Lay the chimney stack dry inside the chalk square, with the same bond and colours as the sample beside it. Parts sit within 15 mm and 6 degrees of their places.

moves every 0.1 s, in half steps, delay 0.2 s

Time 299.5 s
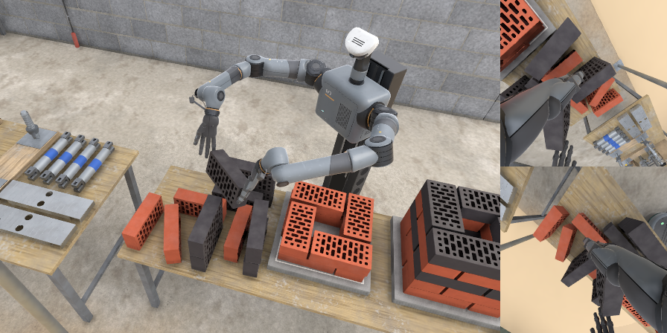C546 R459752515484523404500597524028t558603574i533643596m506653601r477654583e513721629 L491752468405523521479403508028t558397574i533358597m506347601r478352592e618702465

R527474465 L487476534 B496500534
B495500547
R532472462 L490474529 B495500557
B494500566
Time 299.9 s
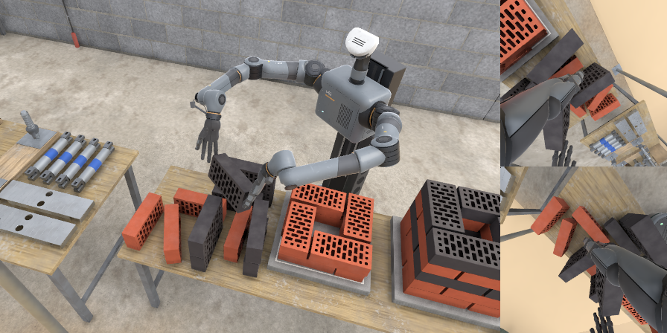C546 R466752502492524403499597524028t558603574i533643596m506653601r477654583e512721620 L501752458404522514478403507028t558397574i533358597m506347601r478352592e629702465

L484474530 B493500572
R531474473 B492499577
R533472474 B492499581
B492499582
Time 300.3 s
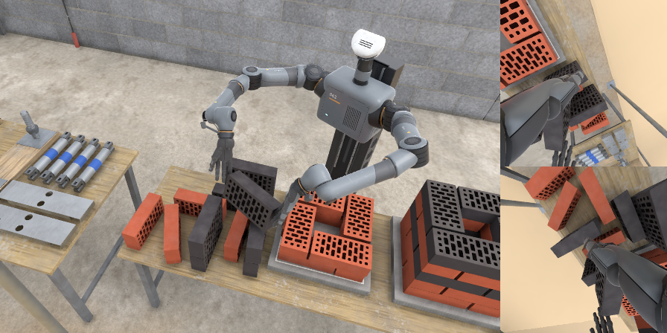C546 R492752467514524404494597524028t558603574i533643596m506653601r477654583e510721596 L538752432403522491478402502028t558397574i533358597m506347601r478352592e656702468

B492499581
R536474480 B492500578
B492500573
B492500566
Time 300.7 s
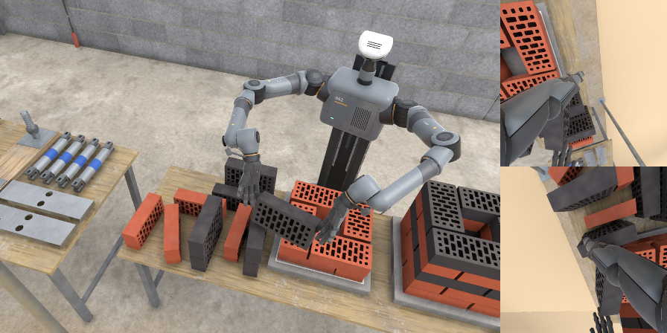C546 R523752442534524409489597522028t558603574i533643596m506653601r477654583e514721569 L574752417407522472478402497028t558397574i533358597m506347601r478352592e686702478

B493500557
B495500547
R535474490 L461474519 B496500535
R533476493 B497500522
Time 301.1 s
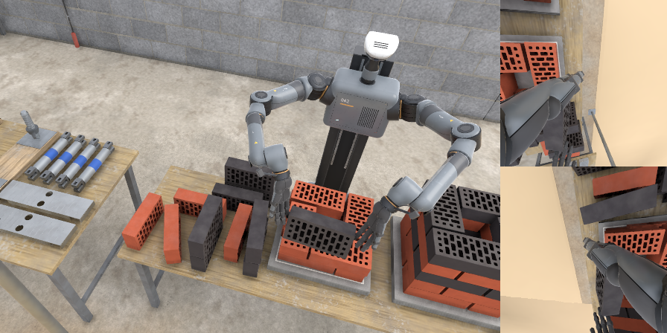C546 R554752426550524417485597519028t558603574i533643596m506653601r477654583e521721550 L609752411414522455479403493028t558397574i533358597m506347601r478351592e706702490

R532476495 L457474518 B498500509
R530474497 L455474518510490524500
hold
L461474517510488524500
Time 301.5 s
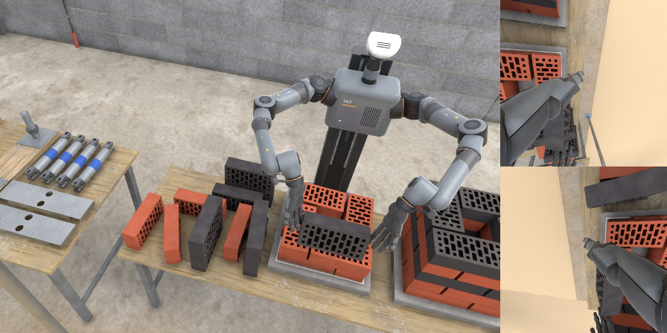C546 R559752424553524418485597518028t558603574i533643596m506653601r477654583e523721546 L614752411415523453479403492028t558397574i533358597m506347601r478352592e710702494

hold
hold
hold
hold
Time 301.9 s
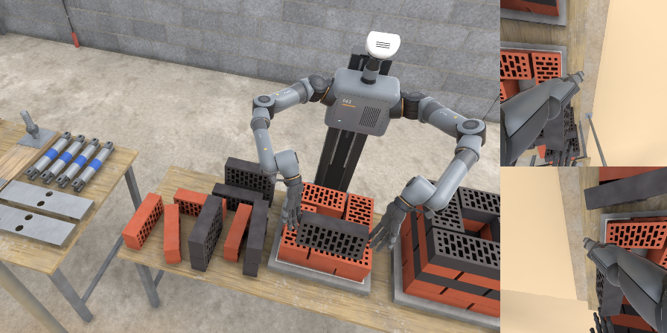C546 R558752425552524418485597518028t558603574i533643596m506653601r477654583e522721546 L613752411415523453478403492028t558397574i533358597m506347601r478352592e710702494

R539490501 L463488529
R539508510 L466504538
R542528513 L466524540
R541540509 L467538536
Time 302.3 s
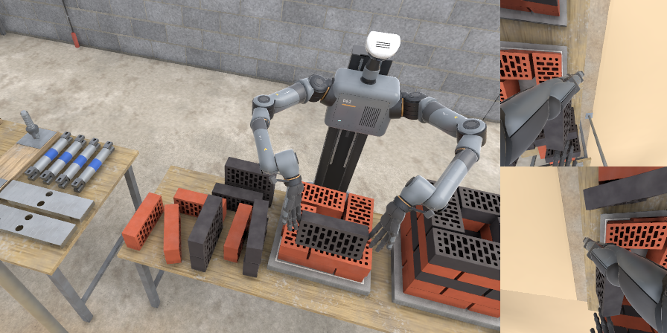C546 R558757427552523418484597518028t558603574i533643596m506653601r477654583e521723548 L614756414415523453478403492028t558397574i533358597m506347601r478352592e711702494

R540546503 L465546528
R538538496 L463540519
R538524494 L464526514507488523500
R538510496 L467510516
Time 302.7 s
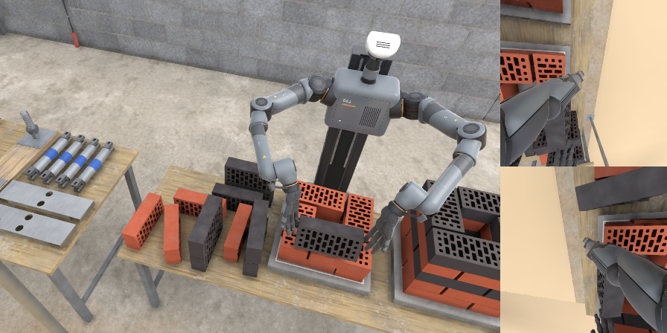C546 R558771429552523418484597518028t558603574i533643596m506653601r477654583e520728550 L614770416415523453478403492028t558397574i533358597m506347601r478352592e712707493

R536498498494512475500 L469498519
R533492501 L472494521
R531488501r504467532 L473492518507490523500
R529488502497512476500r504467531 L473492516
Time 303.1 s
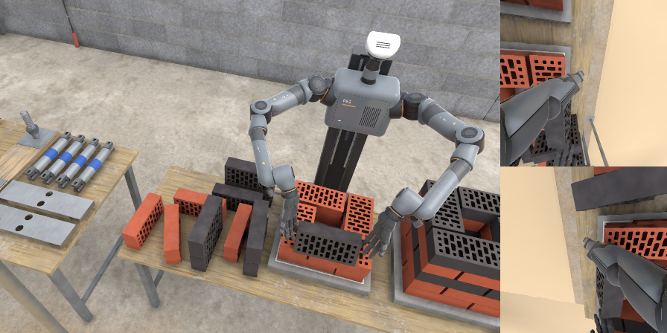C546 R558776430553522418485597517028t558603574i533643596m506653601r477652586e520731551 L615774417415523453479403492028t558397574i533358597m506347601r478352592e712710493

R530490504497512478500 L473488516
R530490506r503469527 L474484522507490521500
R536488513r503469526 L474484530
R537488520r503469525 L473484537
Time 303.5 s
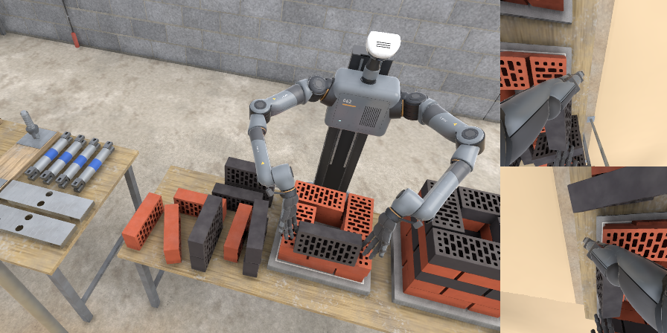C546 R558777432552522418485597517028t558603574i533643596m506653601r478647594e519731553 L616776419415522453478403493028t558397574i533358597m506347601r478354594e713710493

R543488525 L473486545
R546488531r503470523 L473488553
R551492536 L472490559507490523500
R552496540 L473494563508490525500
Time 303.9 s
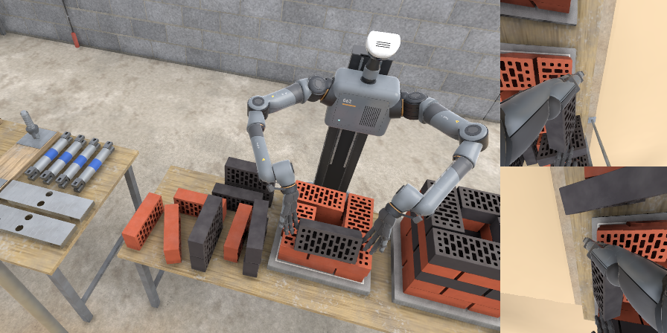C546 R559777439552523418485597517028t558603574i533643596m506653601r478645596e516730558 L617776425415523453478403493028t558397574i533358597m506347601r478354595e716707495

R554500539496510474500 L473500563
R553504537 L473504561e499484504
R552508531494512473500 L472508558508488527500e494486501
R551508526r503471523 L470512550
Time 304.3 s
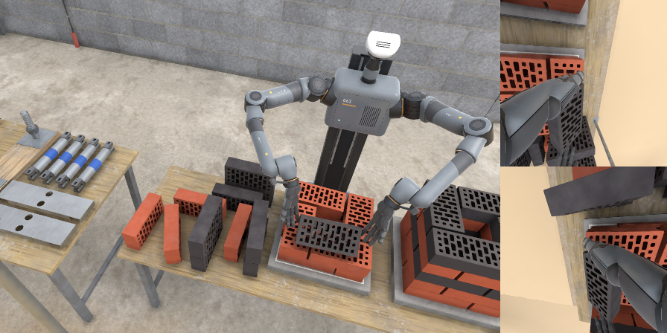C546 R562781450552524418483597518028t558603574i533643596m506653601r478646595e513728565 L620780438415524453477403493028t558397574i533358597m506347601r478354594e719701498

R549506516 L468510538
R546502506 L467504528
hold
R541486493495512470500 L465488510
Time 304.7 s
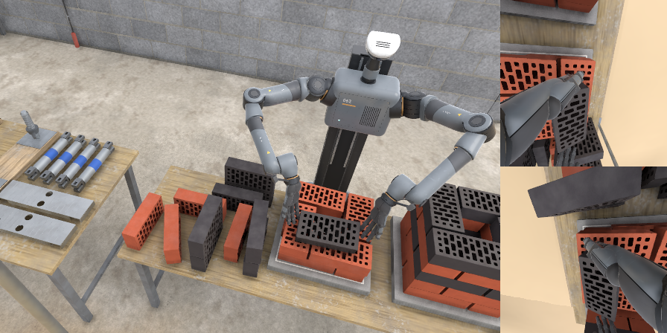C546 R563785455551524418483597517028t558603574i533643596m506653601r478647593e512728568 L621784443415524454477403492028t558397574i533358597m506347601r478353593e718699498

L465484508
hold
hold
R539486483r503469525 L464486496506488527500
R537490475496514472500r503468525 L464490484506490525500
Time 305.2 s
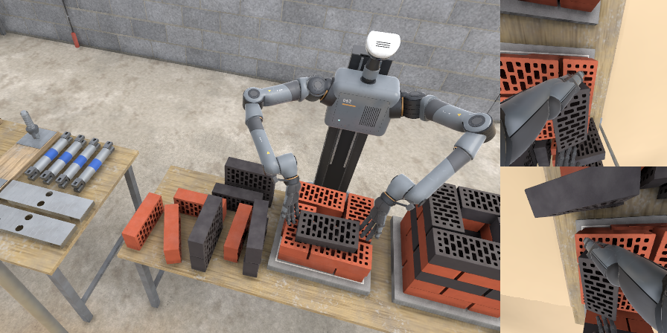C546 R563786455552524418483597517028t558603574i533643596m506653601r478647593e512728569 L621785444415524454477403492028t558397574i533358597m506347601r478353593e718699498

R533496464494516473500 L464498469506490525500
R529502457494518473500 L466504458504492526500
R524508460r503469525 L470508459501492524500
R521510465491514477500 L474510467497492523500
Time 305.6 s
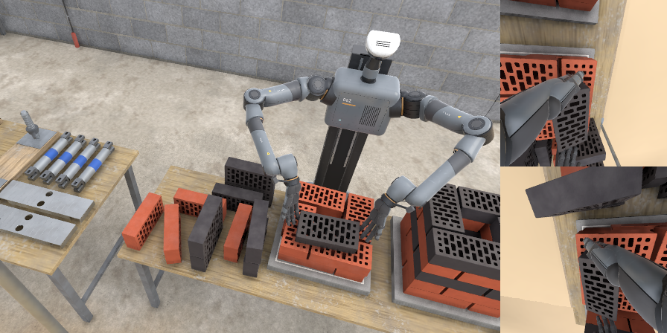C546 R563787453550525417484597519028t558603574i533643596m506653601r478648592e513730565 L620786440414526457477403489028t558397574i533358597m506347601r478353593e720707497

R519510473 L475512479497492521500
R519506483490510482500r503470524 L478508493498492519500
R512504497493508487500r503470523 L488504503497494515500
R499508504494506491500 L503508503496496511500
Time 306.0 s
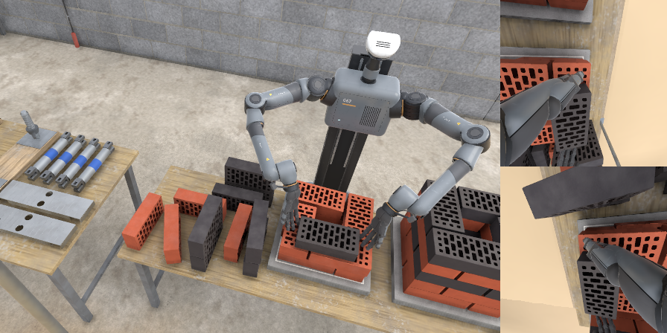C546 R562791449549524416485597519028t558603574i533643596m506653601r478645596e514732564 L621791435413525458477403491028t558397574i533358597m506347601r478356597e720712496

R487512505495504495500 L512514499495498507500r503526518
R479508507497504497500r502479513 L518514496495502503500r502520512
R483498506497504497500r501491506 L508506498494510501500r501510506
R491486504r500501500 L495500505492518500500r500501500
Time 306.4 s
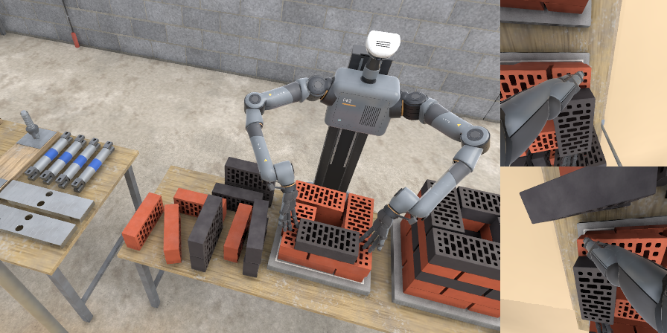C546 R559794452549524416483597518028t558603574i533643596m506653601r480624614e513733566 L624794435412524459475403495028t558397574i533358597m506347601r480375614e722714497

R497476503500502498500r499510495 L488496509489526496500r500495497
R500472502r498518487 L486496511486530493500r500492495
R500472500r498519485 L484496512486532493500r499490494
R500472500r498515486 L484498512486532493500r498483487
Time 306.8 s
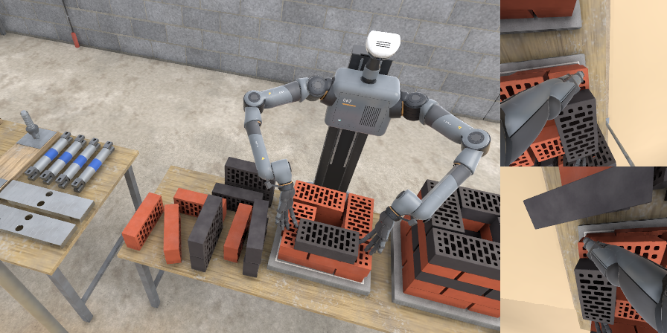C546 R557790452548524416484597518028t558603574i533643596m506653601r480627612e512731568 L622794437407525474472404508028t558397574i533358597m506347601r480377614e724719498

R500472500r499509491 L487498513486532493500r498484487
R500472500r499505495 L489498513488532492500r499487488
R500470500 L489498515488532492500
R500470500 L489500515486532493500
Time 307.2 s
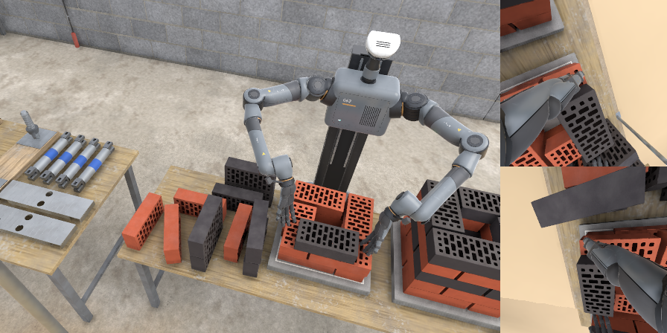C546 R557785452548524416484597518028t558603574i533643596m506653601r478643599e512728569 L619793440404528493471407523028t558397574i533358597m506347601r479360602e724723497

R500474500 L491500514488528492500
R500480500 L490500512490522494500
R500488500 L482500512494514499500
R500494500 L472500514498508502500
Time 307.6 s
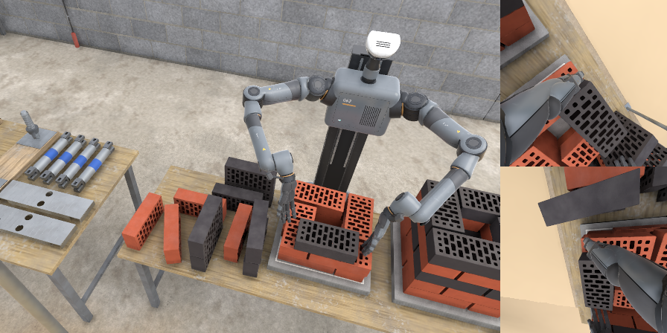C546 R557778452548523416484597518028t558603574i533643596m506653601r478644597e511726569 L617794444407534513473412539028t558397574i533358597m506347601r478356597e723724497

R500496500 L460498515501504504500
R500496500 L450496515501500504500
R500496498 L441496519501500504500m500501501
R497494497 L427498522m500504504e457500481
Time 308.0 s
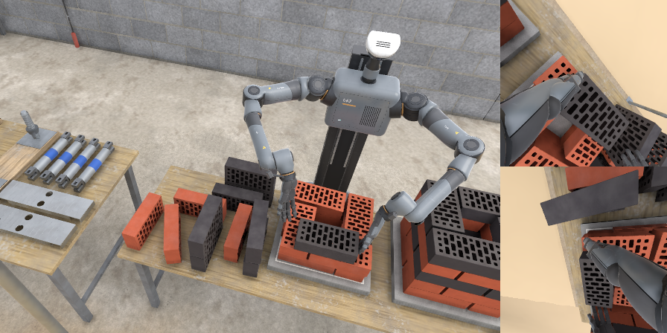C546 R557777452548523416484597518028t558603574i533643596m506653601r478644597e511726569 L612794447407533515475412541031t558397574i534355594m506345599r478355596e719725495

R492494500e500490500 L419498524i499504505e452506480
R486496501 L418498527m500506508r501507509e458514485
R486498503 L437498522i499506509m500507510r501508511e473520490
L474500512504504507500i499507509m500507509r501508511e496522499
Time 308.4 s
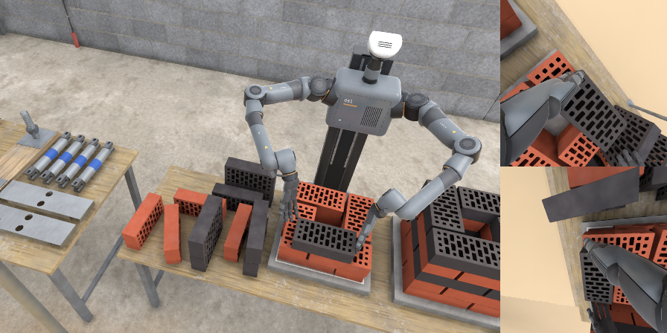C546 R558776451549524416484597518028t558603574i533643596m506653601r478644597e511724569 L603794448408537513471413541034t558397574i534351588m506341593r477350589e710721491

R502498502 L508500500501502504500i499507509m500507509e513516503
R507496496 L523500495501500504500i499508509m500509510r501505506e520508506
R505500497 L521500495i499507507m500507508r501504504e517502504
R503498497 L512500497i500502501m500501501r500499498e511504502
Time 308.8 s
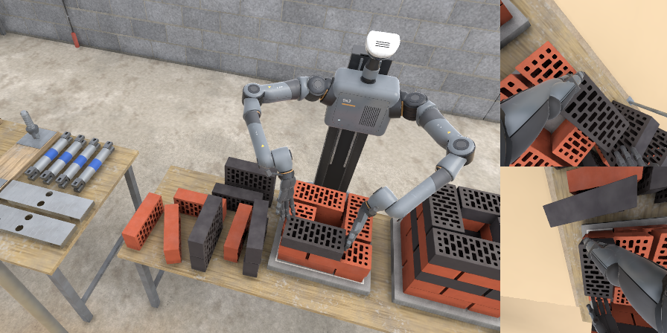C546 R556776452548524415484597518028t558603574i533643596m506653601r478644597e511725570 L600794449408536515473413542027t558397574i533359599m506349603r478358600e710722491

Li500497496m500496496e507506505
L502500500500500500500i501495495m500495495
hold
hold
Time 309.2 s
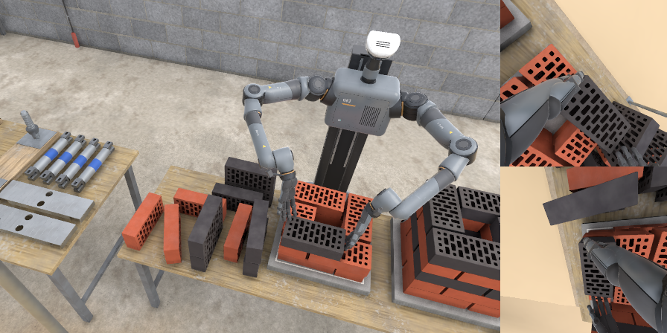C546 R557775452548523415484597518028t558603574i533643596m506653601r478644597e511724569 L601794449408535515474413541027t558397574i533359598m506348603r479360602e711722492

R498482502 L498480500m500500499
R498460502 L498458500m500499499
R498436502 L497436503m500500499
R497424505 L497424505
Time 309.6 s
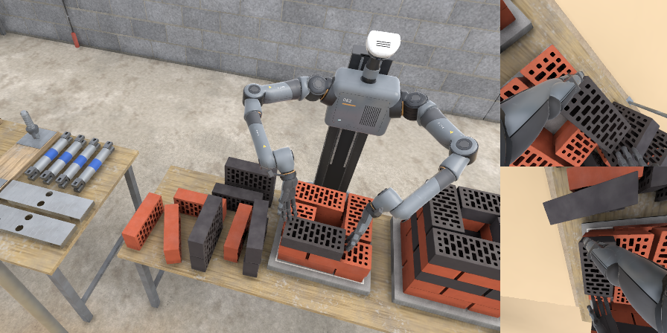C546 R557772451548523415484597518028t558603574i533643596m506653601r478644597e511722569 L601790449408535515473413541028t558397574i533357597m506347601r479360602e712720492

R488424511502498500500 L492420510504498501500m500501501r500496496
R476436522503498497500 L483428514509496502500
R459460536505500497500 L469448525515492505500
R445484547509500496500 L460466533520488506500r500497496
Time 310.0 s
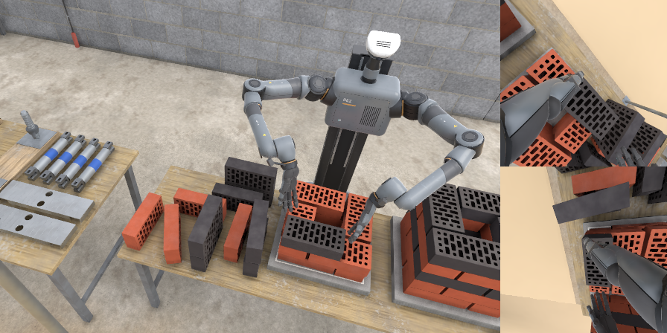C546 R555757453549524416485597519028t558603574i533643596m506653601r478644597e511717573 L600775450407535514473412539028t558397574i533357597m506347601r478359601e713712493

R433504558511498495500 L452486543524486505500
R425516566511498495500 L445498547526486505500
R423522568511498495500 L445504549528484504500
R423524568511498495500 L445506549528482504500e461494490
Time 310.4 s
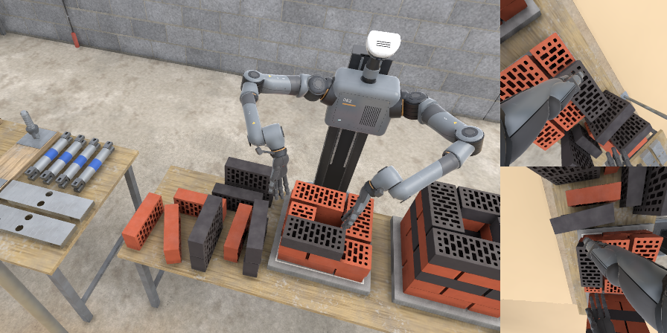C546 R540756467550529418488596527028t558603574i533643596m506653601r478644597e509713586 L589769459405529510474406519028t558397574i533357597m506347602r478358600e708710491

R423524568513498495500 L448508551528482504500e457494491
R423524568513498495500 L448510551530482504500e459496493
R423524568513498495500 L448510551530482504500e457500493
R423524568513498495500 L448512551529482502500
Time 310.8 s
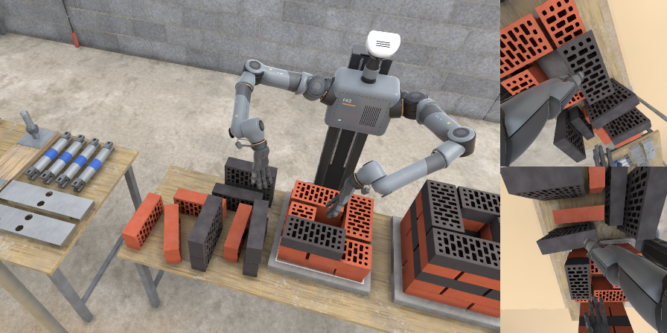C546 R525760480552534422491593535028t558603574i533643596m506653601r478644597e511708598 L579770469403525503475403498028t558397574i533357597m506347602r478358600e699709489

R423524568513498495500 L450514552529482500500
R423526568513498495500 L451516554529482500500
R423524568511498495500 L451518554529482500500
R424526570511500495500 L451520554529482500500
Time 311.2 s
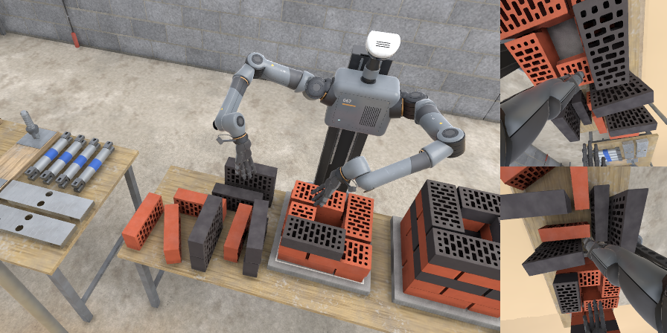C546 R508766496554540426494590544028t558603574i533643596m506653601r478644597e512704603 L568773480403525495478406473028t558397574i533357597m506347602r478358600e688710488

R425526570513500495500 L453522556526482498500
R427530568513498495500 L453524558528482498500
R429536565511498495500 L455532557528482498500
R432544562512500497500 L459542554526484496500
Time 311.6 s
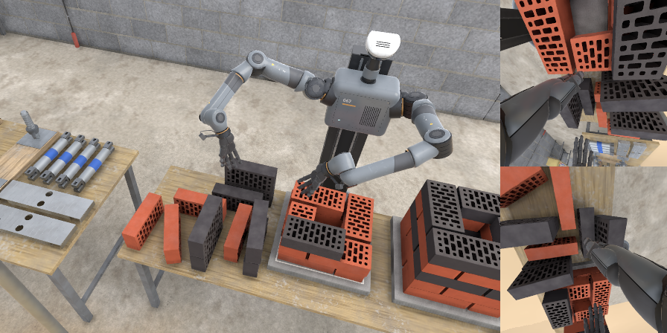C546 R489772513557544431498585553028t558603574i533643596m506653601r478644597e512705604 L555778494405528486483416448028t558397574i533357597m506347602r478358600e677712488

R440548554512500497500 L464546549522486497500
R451550546509500496500 L468546542520488498500
R463542535506500499500 L477540534516490497500
R475530524504500499500 L485532524510494498500
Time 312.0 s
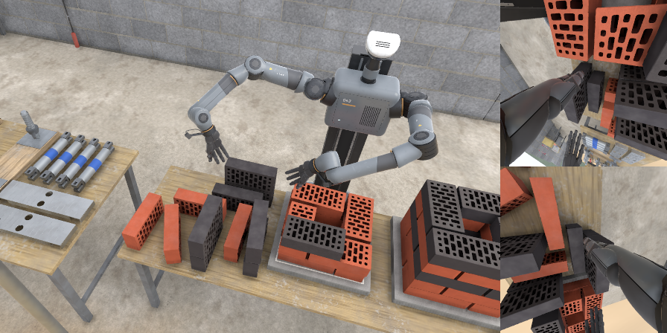C546 R476783526559548435500581559028t558603574i533643596m506653601r478644597e510712601 L547788504408534480488427432028t558397574i533357597m506347602r478358600e666718490

R489516513 L494516512
L501504504502500500500
hold
hold
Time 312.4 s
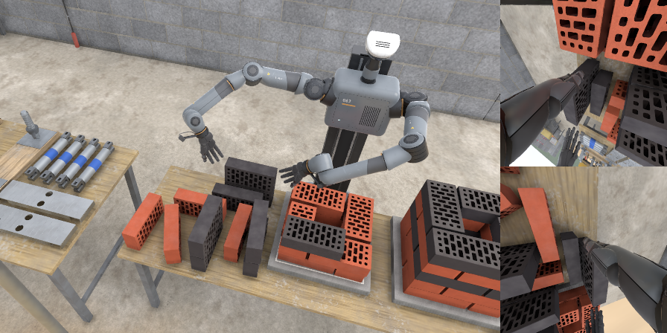C546 R472787529559549436501580561028t558603574i533643596m506653601r478644597e510715600 L545793507409536479489431429028t558397574i533357597m506347602r478358600e663721491

hold
hold
R501506504 L501506504
R504514507 L504516509
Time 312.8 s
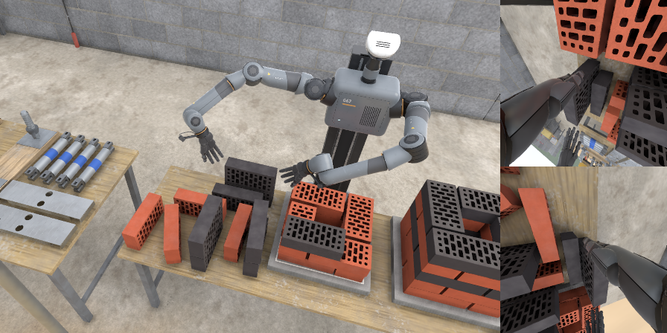C546 R473787529559549436500580561028t558603574i533643596m506653601r478644597e510715600 L545793507409536480489431428028t558397574i533357597m506347602r478358600e663721491

R504528509 L507528511
R504538507e499504494 L504536509
R503544503e498510492 L501542506
R502542500 L500544502
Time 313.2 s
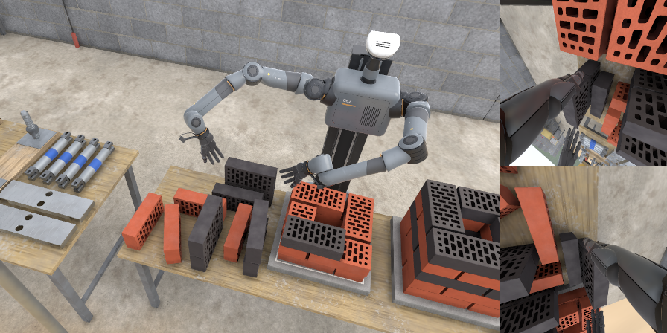C546 R473792531559549436500579561028t558603574i533643596m506653601r478644597e510716600 L546797509409536480489431428028t558397574i533357597m506347602r478358600e663724491

R509534496502502498500 L491532498500496502500
R520522487501504496500 L481518496501494504500
R530510479499508494500 L470504496503492503500
R536502476498510492500 L462494494503488503500
